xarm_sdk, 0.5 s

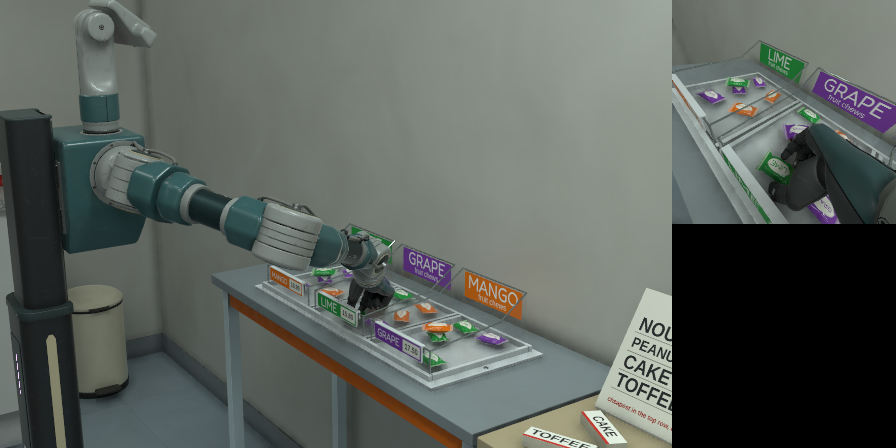R 510 -193 18, -17 37 -92, 90 44 1, 22, tips 15 21 124, 15 72 126, 6 43 74, -10 40 66, -21 39 60. Base. Camera -481 -1747 713, 50 82 -26, 85 -52 -1
arm.set_servo_cartesian([510.4, -192.8, 18.1, 179.5, -23.7, 116.2])
arm.set_gripper_position(193)
arm.move_thumb(15.4, 20.7, 124.3)
arm.move_index(14.9, 71.9, 125.5)
arm.move_middle(6.2, 43.2, 74.0)
arm.move_ring(-10.0, 40.4, 65.6)
arm.move_little(-21.5, 39.1, 59.5)
base.move(0.0, 0.0, 0.0)

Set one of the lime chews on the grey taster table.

arm.set_servo_cartesian([509.9, -192.1, 14.0, 179.5, -23.7, 116.3])
arm.set_gripper_position(53)
arm.move_thumb(15.7, 26.8, 123.6)
arm.move_index(15.9, 64.1, 124.8)
arm.move_middle(6.2, 43.2, 71.0)
arm.move_ring(-10.0, 40.4, 63.1)
arm.move_little(-21.0, 39.1, 57.0)
